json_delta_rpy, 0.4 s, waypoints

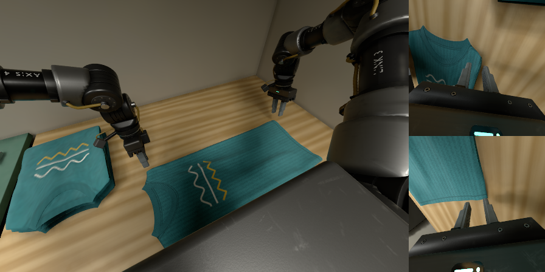R 448 -574 875, -27 -1 -96, 96 2 -27, 29. L 443 56 875, -30 0 -96, 96 2 -30, 25. Base. Head -25 51. Camera 120 -33 1332, 57 -27 -77, -42 -91 0

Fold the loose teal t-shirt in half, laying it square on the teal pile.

{"right": {"position": {"x": -26.5, "y": 84.6, "z": 28.7}, "rotation": {"roll": 0.0, "pitch": -11.0, "yaw": -11.9}, "grip": 0.55}, "left": {"position": {"x": 2.5, "y": 87.8, "z": 80.7}, "rotation": {"roll": -1.1, "pitch": -12.2, "yaw": -24.7}, "grip": 0.54}, "base": {"forward": -0.1, "left": 0.0, "turn_left": 0.0}}
